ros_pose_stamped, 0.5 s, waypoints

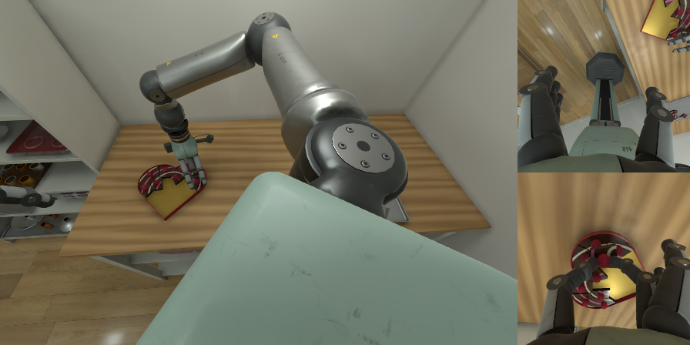R 517 -330 883, -2 0 -100, -76 65 1, 15, tips 0 -17 144, 23 86 140, 0 16 146, -23 87 141. L 408 48 1225, 0 0 -100, 0 -100 0, 126, tips 0 76 145, 23 -74 147, 0 -74 147, -23 -74 147. Base. Head -60 54. Camera 91 -65 1463, 29 -50 -81, -87 -50 0
right_pose: {position: {x: 0.5168, y: -0.3304, z: 0.8827}, orientation: {x: 0.420, y: -0.907, z: -0.003, w: 0.011}}
right_gripper: {position: 0.0150}
right_thumb: {thumb_x: 0.0000, thumb_y: -0.0172, thumb_z: 0.1443}
right_index: {index_x: 0.0230, index_y: 0.0861, index_z: 0.1403}
right_middle: {middle_x: 0.0000, middle_y: 0.0155, middle_z: 0.1460}
right_ring: {ring_x: -0.0230, ring_y: 0.0867, ring_z: 0.1408}
left_pose: {position: {x: 0.4082, y: 0.0481, z: 1.2249}, orientation: {x: -1.000, y: 0.000, z: 0.002, w: 0.001}}
left_gripper: {position: 0.1261}
left_thumb: {thumb_x: 0.0000, thumb_y: 0.0757, thumb_z: 0.1449}
left_index: {index_x: 0.0230, index_y: -0.0740, index_z: 0.1466}
left_middle: {middle_x: 0.0000, middle_y: -0.0740, middle_z: 0.1466}
left_ring: {ring_x: -0.0230, ring_y: -0.0740, ring_z: 0.1466}
base: {forward: 0.0000, left: 0.0000, turn_left: 0.000}
head: {pan: -1.050, tilt: 0.949}

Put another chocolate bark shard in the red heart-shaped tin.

right_pose: {position: {x: 0.5958, y: -0.2536, z: 0.8720}, orientation: {x: 0.472, y: -0.881, z: 0.000, w: 0.005}}
right_gripper: {position: 0.0001}
right_thumb: {thumb_x: 0.0000, thumb_y: -0.0141, thumb_z: 0.1431}
right_index: {index_x: 0.0230, index_y: 0.0861, index_z: 0.1402}
right_middle: {middle_x: 0.0000, middle_y: 0.0098, middle_z: 0.1441}
right_ring: {ring_x: -0.0230, ring_y: 0.0866, ring_z: 0.1409}
left_pose: {position: {x: 0.4079, y: 0.0480, z: 1.2254}, orientation: {x: -1.000, y: 0.000, z: 0.001, w: 0.000}}
base: {forward: 0.0000, left: -0.0003, turn_left: 0.000}
head: {pan: -1.047, tilt: 0.949}
